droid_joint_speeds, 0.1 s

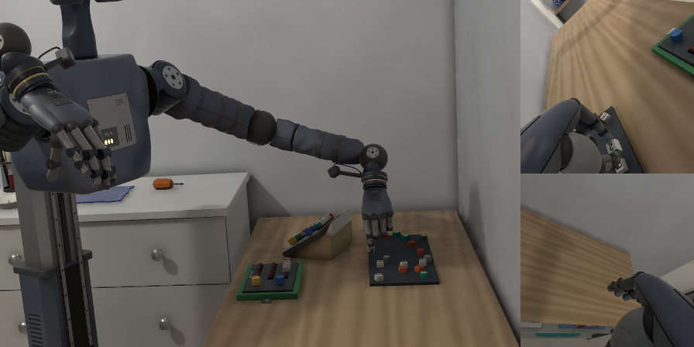R joints 36 100 -15 117 -87 72 -155, 436 -428 442, 0 0 -100, 100 0 0, 96, tips 15 -12 123, 21 106 124, 4 106 125, -13 107 122, -28 104 102. L joints 28 61 -35 61 107 -70 -88, 484 481 70, 0 1 -100, -41 91 0, 4, tips 15 -33 125, 16 -61 125, 7 -44 70, -10 -41 62, -22 -40 56. Torso joints 793. Base. Camera 1296 -1282 675, -53 83 -21, 85 52 -7

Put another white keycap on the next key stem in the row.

[-0.01, -0.01, 0.02, 0.00, -0.01, 0.01, 0.00, 0.00, 0.000, 0.000, 0.000, 0.000, 0.000, 0.000, 0.000, 0.000, 0.000, 0.000, 0.000, 0.000, 0.000, 0.000, 0.000, -0.09, 0.04, -0.13, 0.54, -0.11, -0.69, -0.91, 1.00, 0.000, 0.000, 0.000, 0.000, 0.000, 0.000, 0.000, 0.000, 0.000, 0.000, 0.000, 0.000, 0.000, 0.000, 0.000, 0.000, 0.000, 0.000, 0.00]
